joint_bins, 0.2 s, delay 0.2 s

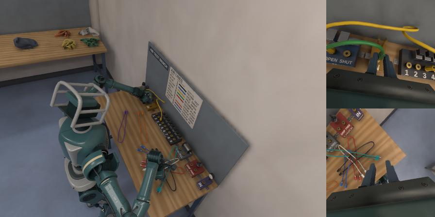R joints 135 89 -110 132 -90 103 -106, 336 -380 288, 26 -16 -95, -54 -84 0, 27. L joints 90 51 -113 75 -113 30 -138, 669 362 110, 69 -3 -72, -4 -100 0, 16. Torso joints 463. Base. Camera -42 -755 1344, 44 56 -70, 85 -51 13

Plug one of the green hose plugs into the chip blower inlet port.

128 128 128 128 128 128 128 62 124 126 128 124 126 124 129 0 128 128 128 128
